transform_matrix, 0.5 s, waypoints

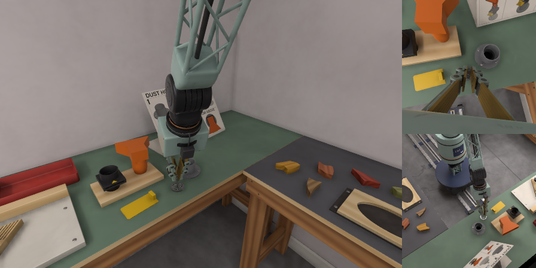R 882 -269 63, 37 -12 -92, -30 -95 0, 11. Camera 396 31 487, 69 -58 -44, -64 -77 1
matrix: 0.877 -0.302 0.373 0.882 -0.278 -0.953 -0.117 -0.269 0.391 -0.001 -0.921 0.063; gripper: 0.011

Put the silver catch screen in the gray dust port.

matrix: 0.872 -0.318 0.373 0.889 -0.293 -0.948 -0.124 -0.280 0.393 -0.002 -0.920 0.118; gripper: 0.000
